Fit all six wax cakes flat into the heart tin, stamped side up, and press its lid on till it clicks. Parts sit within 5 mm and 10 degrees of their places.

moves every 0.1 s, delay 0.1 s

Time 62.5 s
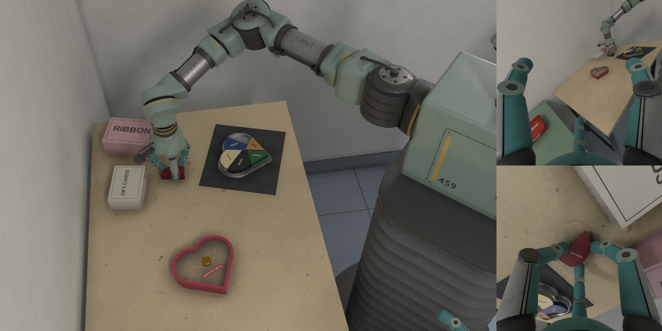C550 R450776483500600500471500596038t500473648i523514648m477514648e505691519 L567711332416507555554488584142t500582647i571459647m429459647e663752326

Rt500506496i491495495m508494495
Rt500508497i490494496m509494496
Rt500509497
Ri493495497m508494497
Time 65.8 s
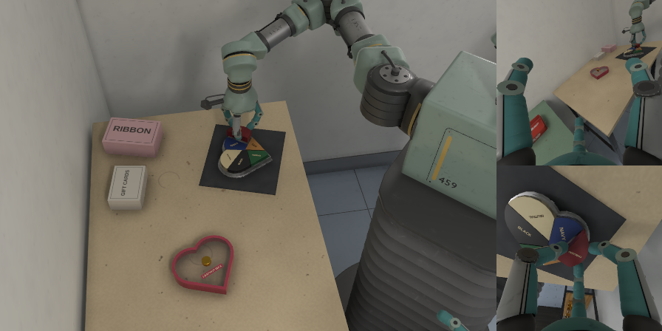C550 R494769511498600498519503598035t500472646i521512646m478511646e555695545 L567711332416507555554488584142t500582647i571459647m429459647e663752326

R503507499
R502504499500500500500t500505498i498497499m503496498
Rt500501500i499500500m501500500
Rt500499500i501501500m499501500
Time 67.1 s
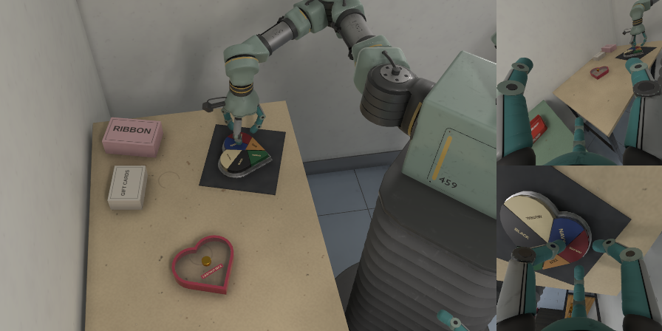C550 R495771510498600497520503598049t500467647i528516647m472516647e556696545 L567711332416507555554488584142t500582647i571459647m429459647e663752326

hold
R501492500
R501485497t500504500i497498500m503498500
R499475485t500503499i496498499m504498499
R496471470t500503500i497499500m503499500e480490497
R492476449t500503499i496498499m503498499e462499491
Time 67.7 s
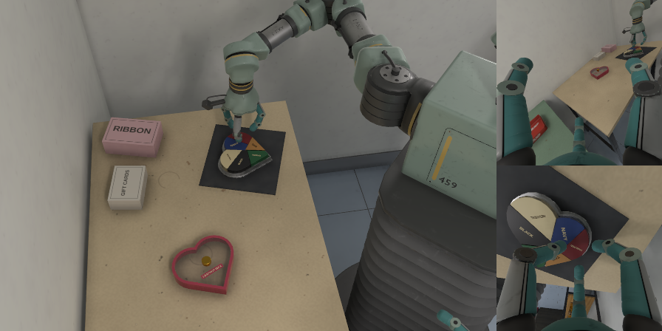C550 R494767508498600497520503598043t500470646i526515646m474515646e554693545 L567711332416507555554488584142t500582647i571459647m429459647e663752326

R488486433501499500500t500505499i493496498m507496498e445504485
R486494423t500500501i501500500m500500501e432508477
R486498420t500498501m498501501e425508468
R487499419500500499500i504502501e424507462
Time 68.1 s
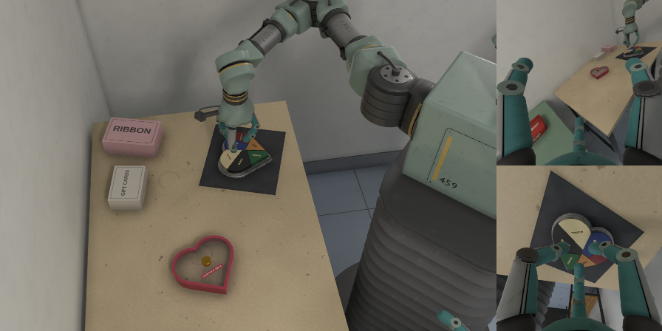C550 R490762487498600498519502598037t500473646i522513646m477513646e534695539 L567711332416507554553488584142t500582647i571459647m429459647e663752326

R487498419t500499500e423504453
R487498419500500499500e423498445
R487498419
R486498419501499500500
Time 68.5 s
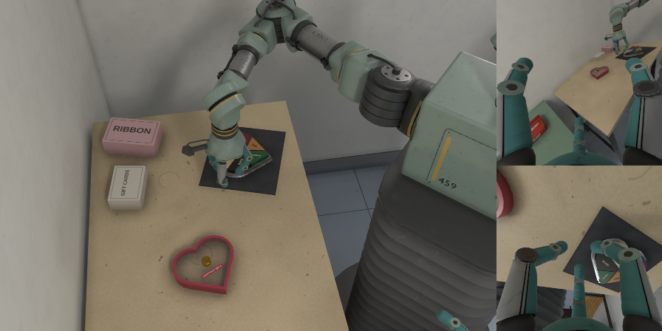C550 R484763458499600499519501598042t500471647i525514646m475515647e509695524 L567711332416507554554488584142t500582647i571459647m429459647e663752326

R487498419
R486498419
R487498420
R488498425e463478422
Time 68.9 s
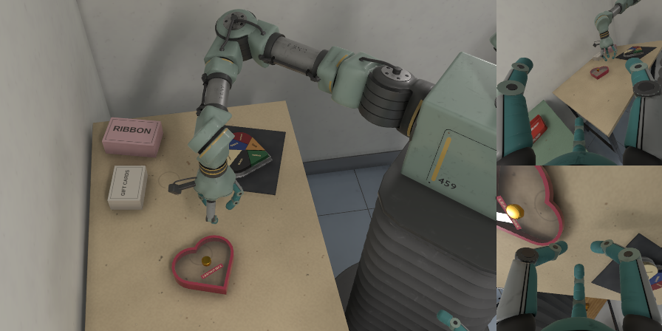C550 R480763435499600500518500598042t500471647i525514646m475515647e490688499 L567711332416507554554488584142t500582647i571459647m429459647e663752326

R490499433500500500500e471482430
R493503452e481491445
R496507471e489499465
R499507488e496502484
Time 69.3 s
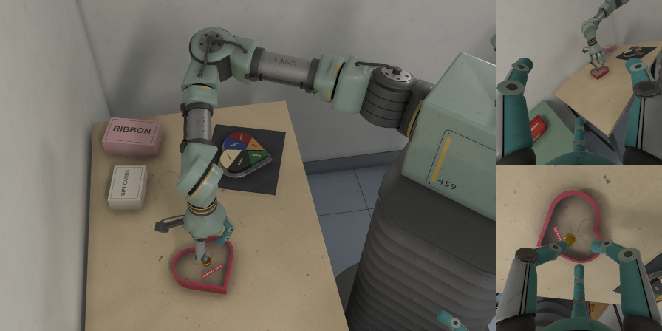C550 R476763414500600501518499598042t500471647i525514646m475515647e482684480 L567711331416507554553488584142t500582647i571459647m429459647e663752326

Re498501493
R501500500499499500500
hold
hold
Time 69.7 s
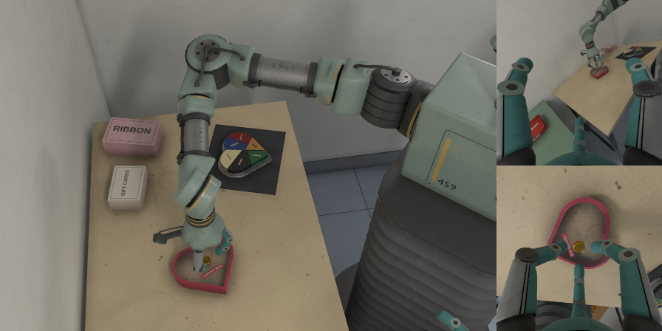C550 R475765412500600500518500598042t500471647i525514646m475515647e481684479 L567711332416507554554488584142t500582647i571459647m429459647e663752326

hold
R501503501t500503499i498499499m503498499
R501507501t500507498i492496497m509495497
R501513501t500505500i497498500m504498500
